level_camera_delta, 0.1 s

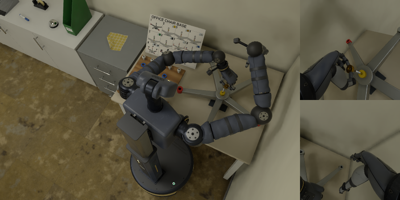R 446 1150 833, 0 100 0, 65 0 76, 96, tips 15 -12 123, 21 106 124, 4 106 125, -13 107 122, -28 104 102. L 328 1344 772, 0 100 0, -70 0 71, 12, tips 18 -28 107, 17 -65 108, 6 -45 63, -10 -43 56, -22 -42 50. Base. Camera 2300, -9 88 46, 99 11 0

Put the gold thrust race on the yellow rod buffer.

R500500500t500500500 L492509501500500500488t499491496i502511494m500501500r500500500l500500500 B500500500
